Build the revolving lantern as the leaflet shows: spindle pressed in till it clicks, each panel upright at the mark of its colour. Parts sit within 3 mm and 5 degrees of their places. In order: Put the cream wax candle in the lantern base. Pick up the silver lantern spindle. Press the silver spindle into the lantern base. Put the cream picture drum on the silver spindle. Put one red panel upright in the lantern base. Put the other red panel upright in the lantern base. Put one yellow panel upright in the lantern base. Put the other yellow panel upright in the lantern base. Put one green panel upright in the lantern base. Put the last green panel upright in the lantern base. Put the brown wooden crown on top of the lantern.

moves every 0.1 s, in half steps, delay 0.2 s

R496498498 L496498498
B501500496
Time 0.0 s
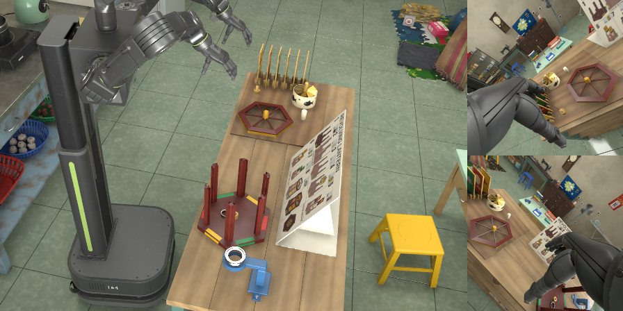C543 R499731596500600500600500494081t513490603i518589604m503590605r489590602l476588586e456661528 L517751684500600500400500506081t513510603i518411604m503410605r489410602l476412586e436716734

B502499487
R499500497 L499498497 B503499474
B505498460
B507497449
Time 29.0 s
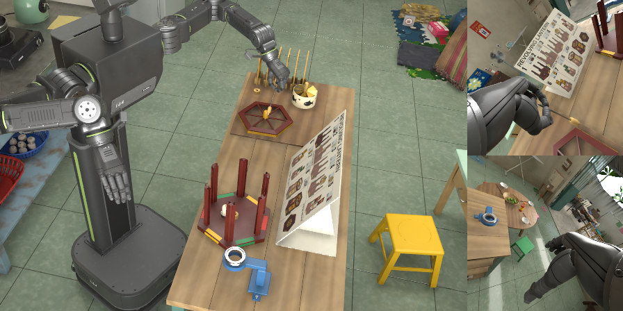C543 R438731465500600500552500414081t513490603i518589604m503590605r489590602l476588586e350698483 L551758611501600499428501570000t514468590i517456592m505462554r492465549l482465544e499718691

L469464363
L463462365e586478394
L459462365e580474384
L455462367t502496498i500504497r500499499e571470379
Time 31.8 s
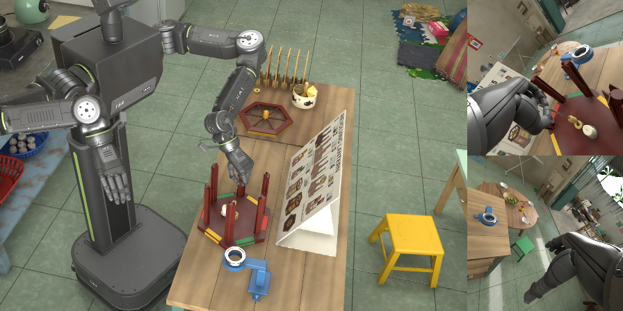C543 R438731465500600501552501414081t513490603i518589604m503590605r489590602l476588586e350698483 L517776514503600497428504570000t516468590i516456591m505462554r492464548l482465544e524708599

hold
hold
L499498506
hold
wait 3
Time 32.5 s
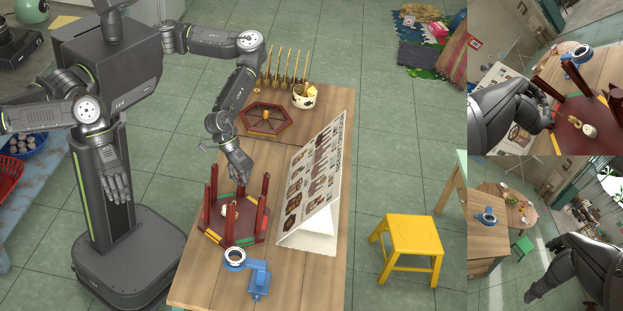C543 R438731465500600501552501414081t513490603i518589604m503590605r489590602l476588586e350698483 L517777514503600497428504570000t516468590i516456591m505462554r492464548l482465544e525708599

L506512506
L513526509
L513532509
L511530508
L506522506
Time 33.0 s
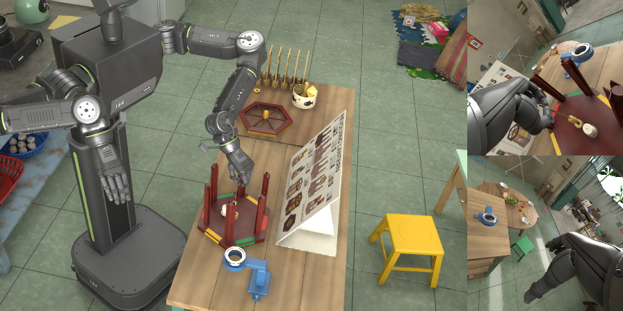C543 R438731465500600501552501414081t513490603i518589604m503590605r489590602l476588586e350698483 L518779515503600497428504570000t516468590i516456591m505462554r492464548l482465544e525710600

L503516504
L498512504
L496510503
L495510502502500496500
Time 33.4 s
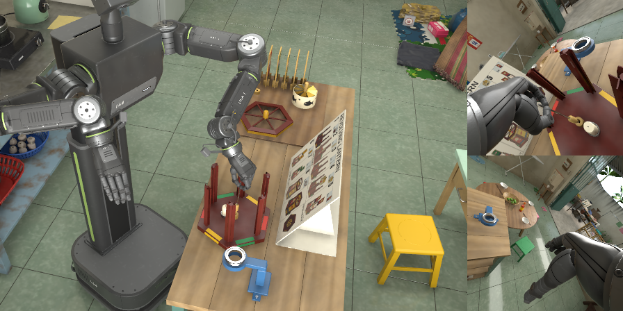C543 R438731465500600501552501414081t513490603i518589604m503590605r489590602l476588586e350698483 L519783516503600497428504570000t516468590i516456591m505462554r492464548l482465544e525712600

L492512498504500493500
L488514496506500489500
L488514496507500488500
L489510499
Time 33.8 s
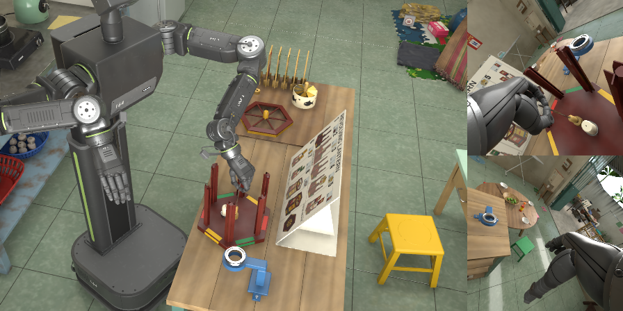C543 R438731465500600501552501414081t513490603i518589604m503590605r489590602l476588586e350698483 L518785515505600498428505570000t516468590i516456591m505462554r492464548l482465544e524713598

L495506502
hold
hold
hold
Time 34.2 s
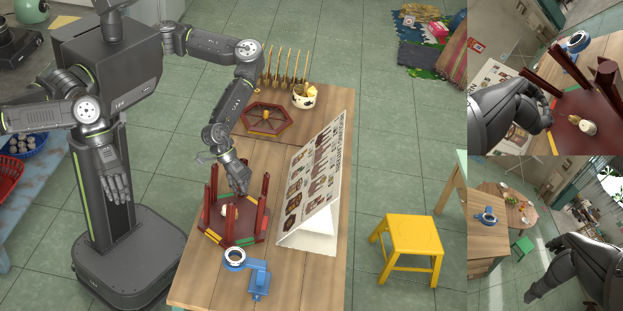C543 R438731465500600501552501414081t513490603i518589604m503590605r489590602l476588586e350698483 L517787514510599501429506570000t516468590i516456591m505462554r492464548l482465544e523714595

hold
Lt500494498i500506497
Lt501488494i502512493m500501501r500500501l500501501
L499502502t503482488i504517487l500501500
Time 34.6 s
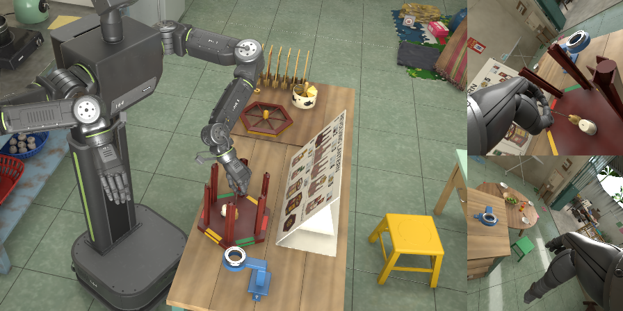C543 R438731465500600501552501414081t513490603i518589604m503590605r489590602l476588586e350698483 L517787515510599501429506570000t515468590i516456591m505462554r492464548l482465544e523714595

L501506503t503481487i504518486m500500499r500500499
L501508503t503480487l500499499
L501510503i504518485
L501514503r500499499l500499499
L501518503
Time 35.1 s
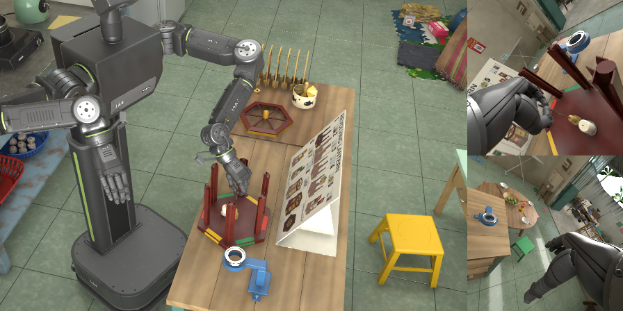C543 R437731465500600501552500414081t513490603i518589604m503590605r489590602l476588586e350698483 L517787514510599501429507570000t515468590i516456592m505463553r492465548l482465543e523714595

L500520504
L500522504e496506491
Le496506491
hold
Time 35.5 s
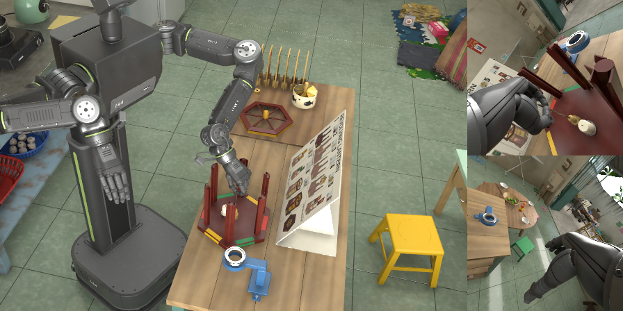C543 R437731465500600500552500414081t513490603i518589604m503590605r489590602l476588586e350698483 L517787514510599500429507570000t515468590i516456591m505463553r492464547l481465543e523714595

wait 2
L503512504t502483490i504518488m500500499
L503506504t501487493i502514492
L503502504t501490495i502511494
L501498503t501492497i502509496
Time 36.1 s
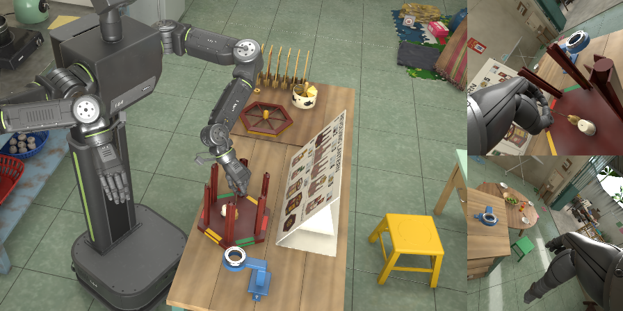C543 R437731465500600501552500414081t513490603i518589604m503590605r489590602l476588586e350698483 L517787514510599500429507570000t515468589i516455591m505463553r492464547l481465543e523714595

L500494504t500494498i501508497
L500490504t500495498i501506497
L500486504i501505497
L500484504t500496498i501504497m500500501
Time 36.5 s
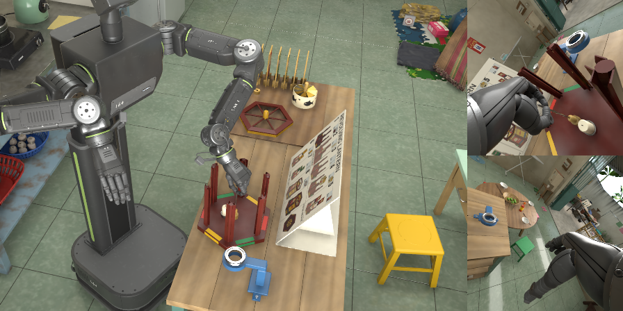C543 R438731465500600501552501414081t513490603i518589604m503590605r489590602l476588586e350698483 L517787514510599501429506570000t515468590i516456592m505463552r492464547l481465543e523713595

Lm500500502r500501501l501501501
hold
Lt501497498m500500502r500501502
Ll500500501
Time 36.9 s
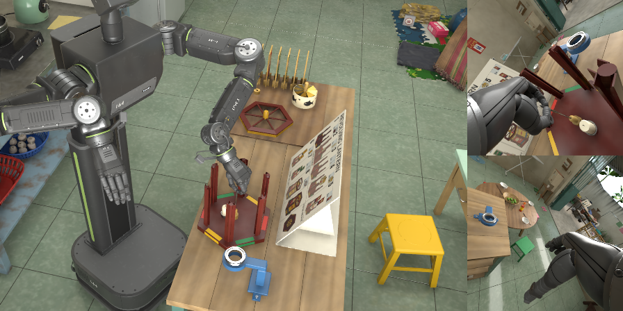C543 R438731465500600501552501414081t513490603i518589604m503590605r489590602l476588586e350698483 L517785514510599501429506570000t515468590i516456592m505463554r492464548l482465543e523712595

Li500503498m500500502
Lt500497499r500500501l500500501
Lt500498500i500502500
Lt500503505i499492508m500503508
Lt499519513i498476514m499493532r500500502l500500501
Lt494534512i501464511m498470545r500501504
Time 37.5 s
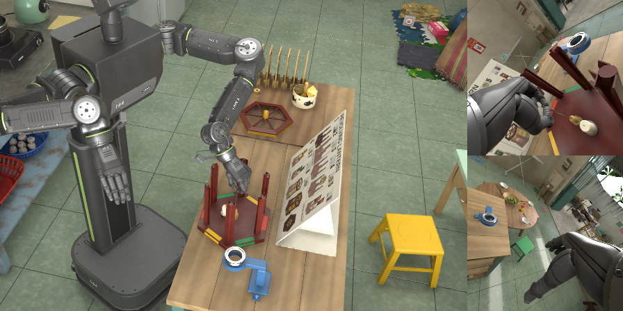C543 R438731465500600501552501414081t513490603i518589604m503590605r489590602l476588586e350698483 L517785514510599501429506570000t515469591i516455593m505463556r492465550l482466545e523712595

Lt499536506i505467503m500448537l501501504
Lt500523500i503480498m501455517r500501504l500501504
Lt501512499i504493499r500500502l500501503
Li502496499m501490499
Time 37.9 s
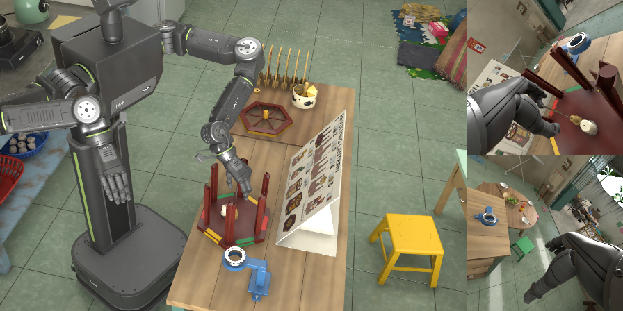C543 R438731465500600501552501414081t513490603i518589604m503590605r489590602l476588586e350698483 L517785515510599501429506570057t512499605i516420606m504437603r492466553l482466547e523712595

hold
Lm500498500
L501486503t500490501i500506501m500507500
L501464503t500485501i500511501m500513500l500500501
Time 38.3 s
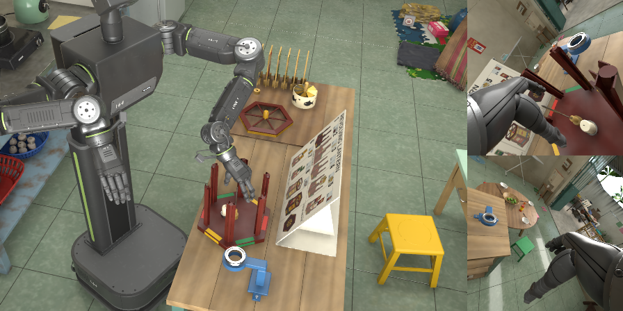C543 R438731465500600501552501414081t513490603i518589604m503590605r489590602l476588586e350698483 L517785515510599501429506570081t513511603i520412605m505410605r492466555l482467549e523712595

L503434511t500485501i500511500m500512500
L508406523500498500500t500488500m500512500e507442533
L519404549t500487500i501507499m500512500e515440558
L535424580499494502500t500494500i500511500m500512500e522448586
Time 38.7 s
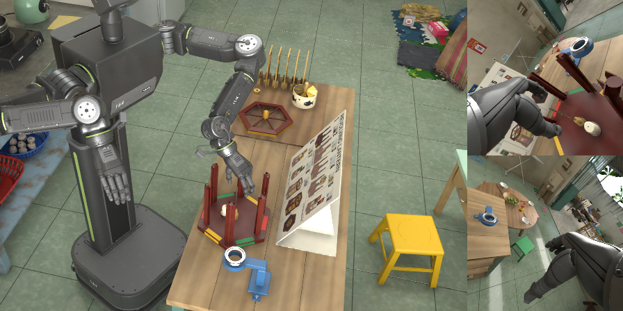C543 R438731465500600501552501414081t513490603i518589604m503590605r489590602l476588586e350698483 L518776515510599501429507570056t513494605i519425606m505425605r492466555l482467550e524707598

L549454608t500495500i500512500m500505500e528470610
L557478623501492503500t500497500i500505500m500505500e528488626
L559492631501492503500i500504500e521496631
L561500632501492503500t500499500i500502500m500501500
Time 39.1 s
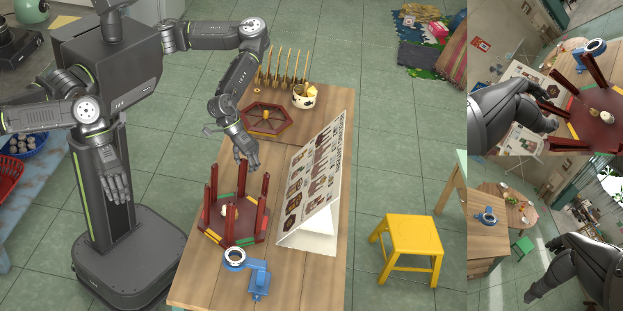C543 R438731465500600501552501414081t513490603i518589604m503590605r489590602l476588586e350698483 L524767530509600500427507568037t513486605i520436605m505435605r492466555l482467550e528701614

L558504633501492503500t500496499i500504499m500502499r500500499l501500498
L558506633501492503500t500499500i500501500m500501500r499500500l501500500
L558510633501492503500t500496500i500502500m500503500r500500499l500500499e484522641
L559512631501492503500t500501500i500499500m500500501r500500501l500500501e474526638
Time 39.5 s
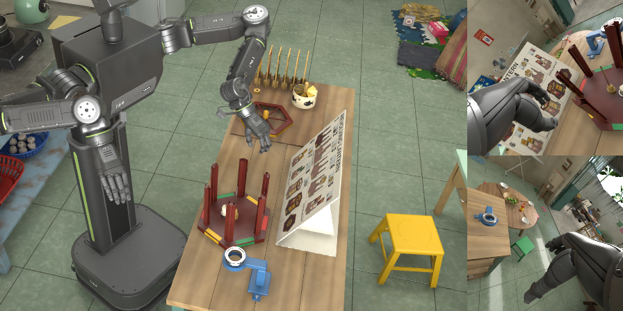C543 R438731465500600501552501414081t513490603i518589604m503590605r489590602l476588586e350698483 L534767551508600500424506564031t513483604i520439605m505438605r492466555l482467549e529703638

L559514631501492503500i500499500e463530632
L559512631501492503500m500499500
L557512630501492503500
L557512630501492503500
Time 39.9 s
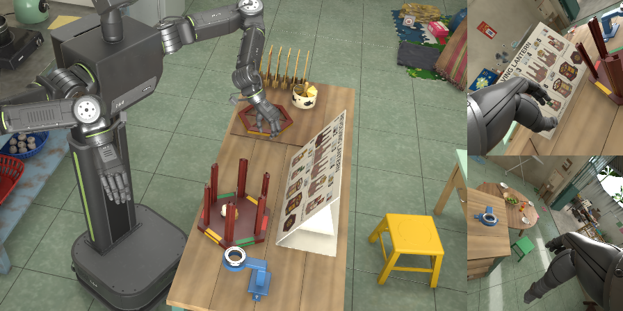C543 R438731465500600501552501414081t513490603i518589604m503590605r489590602l476588586e350698483 L544769572506600501421505561032t513483604i520439605m505438606r492466555l482467550e524707661

L557512630501490503500
L558512629
L558512629500492500500
L558512629500492500500
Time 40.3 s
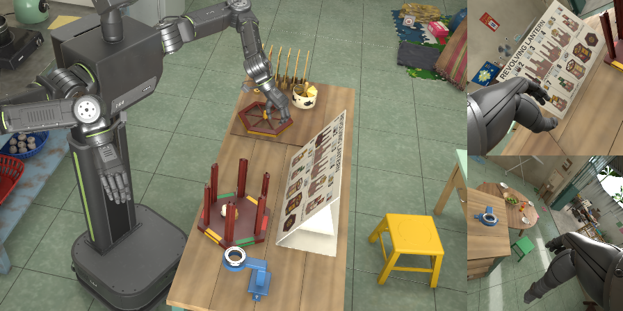C543 R438731465500600501552501414081t513490603i518589604m503590605r489590602l476588586e350698483 L553771594505600501418503557033t513484604i520438605m505438605r492466556l482467550e512716679

L556512629499490502500
L557512630501490503500
L557512630
L558512629500492500500
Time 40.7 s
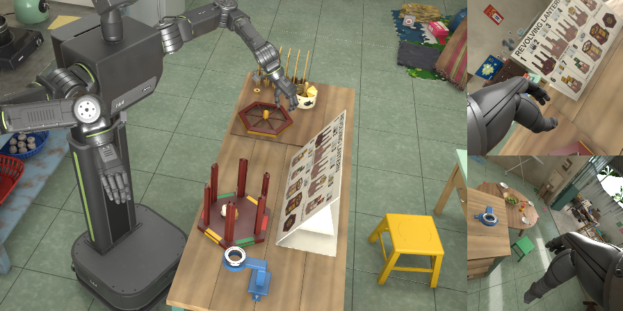C543 R438731465500600501552501414081t513490603i518589604m503590605r489590602l476588586e350698483 L563773615503600500415503553033t513484604i520438605m505438605r492466556l482467550e501723690

L558512629500492500500e460522524
L558510629500492500500
L557510628499492502500
L557510628501492503500
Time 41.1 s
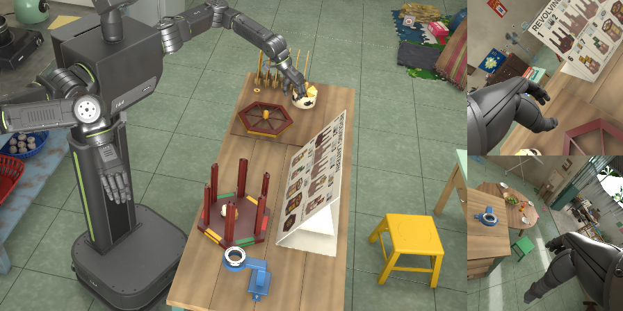C543 R438731465500600501552501414081t513490603i518589604m503590605r489590602l476588586e350698483 L573775636503600500413502550033t513484604i520438605m505438605r492466556l482467550e493726695

L556512629502490501500
L558512629500492500500e507504495
L558512629500492500500
L558512629500492500500
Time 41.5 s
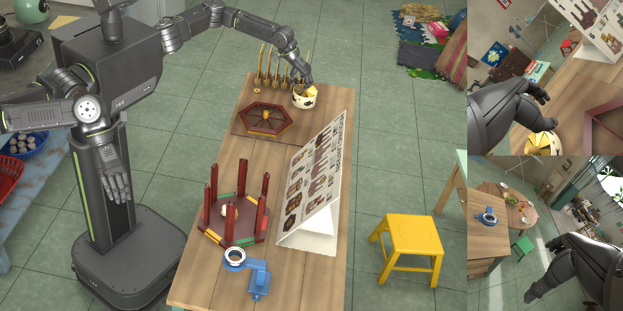C543 R438731465500600501552500414081t513490603i518589604m503590605r489590602l476588586e350698483 L582777657501600500411501546033t513484604i520438605m505438605r492466556l482467550e492726695

L552512619502492501500
L544512600502492501500
L532512572
L519514544
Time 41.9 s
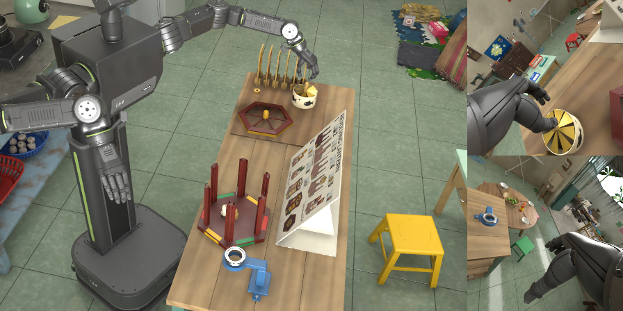C543 R438731465500600500552500414081t513490603i518589604m503590605r489590602l476588586e350698483 L590779675500600499410500543033t513484604i520438605m505438605r492466556l482467550e496726693

L510514524
hold
L498506504
hold
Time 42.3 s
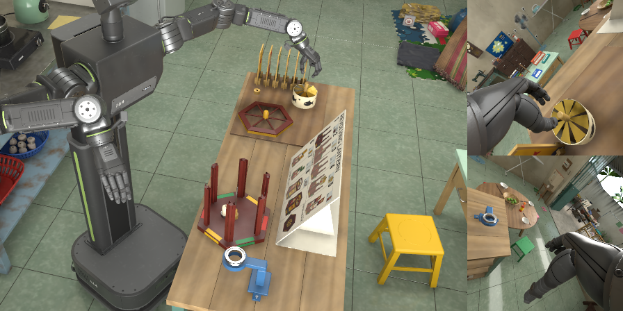C543 R438731465500600500552500414081t513490603i518589604m503590605r489590602l476588586e350698483 L594782682500600499409500541033t513484604i520438605m505438605r492466556l482467550e501723690

L498500499
hold
hold
hold
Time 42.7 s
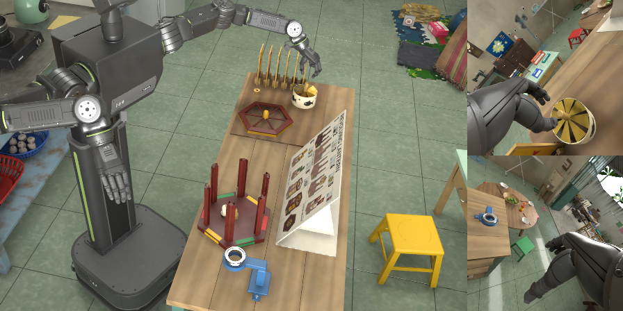C543 R438731465500600500552500414081t513490603i518589604m503590605r489590602l476588586e350698483 L594783683500600500409500541033t513484604i520438605m505438605r492466556l482467550e501723690

hold
hold
L496498498
L495496497
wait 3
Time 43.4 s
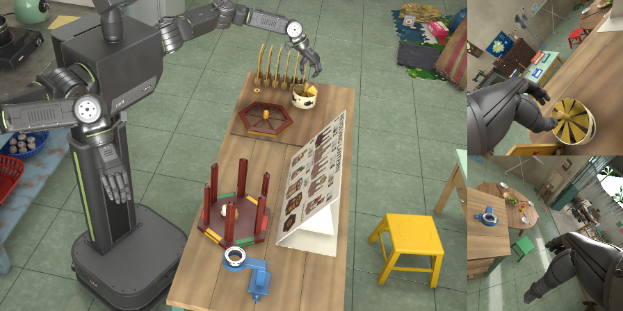C543 R438731465500600500552500414081t513490603i518589604m503590605r489590602l476588586e350698483 L594783682500600500409500541033t513484604i520438605m505438605r492466556l482467550e501723690

L498498499
hold
L498500499
L497510501
L497524501
L497544501e515490490
L498558499e523488483
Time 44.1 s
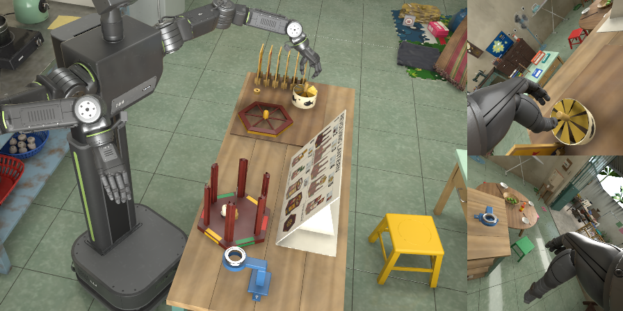C543 R438731465500600500552500414081t513490603i518589604m503590605r489590602l476588586e350698483 L594783682500600500409500541033t513484604i520438605m505438605r492466556l482467550e501723690

L496558498e524490481
L498546499
L497530501
L496518503
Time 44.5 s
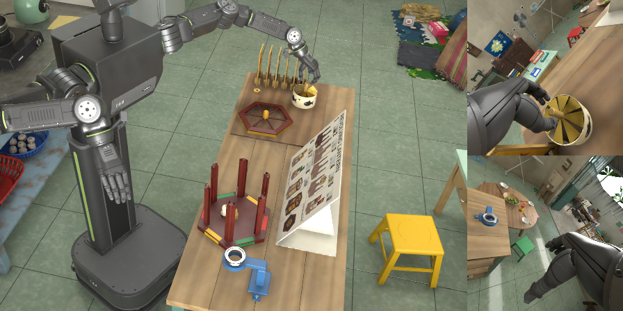C543 R438731465500600500552500414081t513490603i518589604m503590605r489590602l476588586e350698483 L593791682500600500409500541033t513484604i520438605m505438605r492466556l482467550e504722687

hold
hold
hold
L498498499
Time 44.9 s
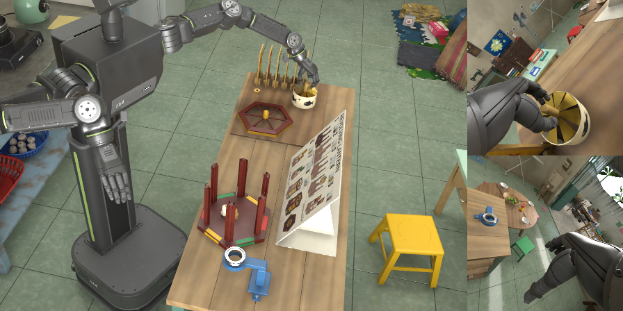C543 R438731465500600500552500414081t513490603i518589604m503590605r489590602l476588586e350698483 L593796682500600500409500541033t513484604i520438605m505438605r492466556l482467550e506722686

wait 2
Lt500495500i500505500m500505500
hold
Li500505500m500505500
Lt500496500i500505500m500505500
